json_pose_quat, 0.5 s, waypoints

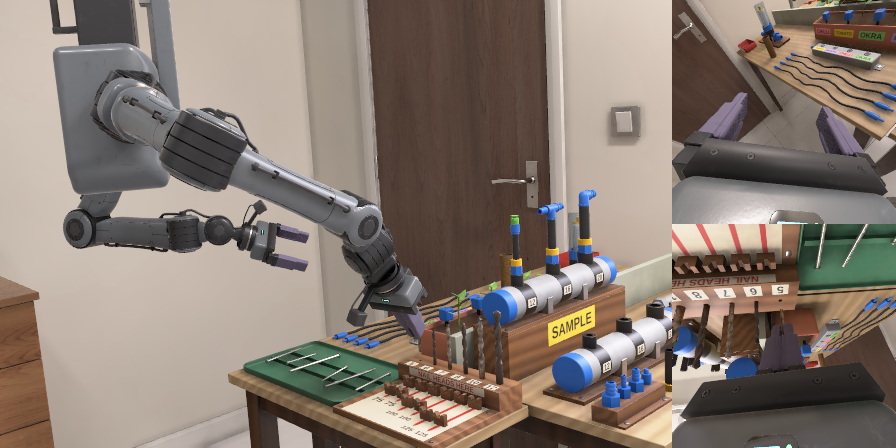R 503 -321 890, 46 37 -81, -63 77 0, 4. L 375 181 957, 94 -1 -35, -19 -85 -50, 94. Base. Camera 143 -1583 1294, 18 97 -15, 98 -19 -7
{"right": {"position": [0.503, -0.321, 0.890], "rotation": [0.292, -0.319, 0.895, 0.104], "gripper": 0.004}, "left": {"position": [0.375, 0.181, 0.957], "rotation": [0.154, -0.788, 0.230, -0.551], "gripper": 0.094}, "base": [0.000, 0.000, 0.000]}

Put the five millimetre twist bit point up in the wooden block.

{"right": {"position": [0.503, -0.321, 0.880], "rotation": [0.292, -0.319, 0.896, 0.103], "gripper": 0.000}}
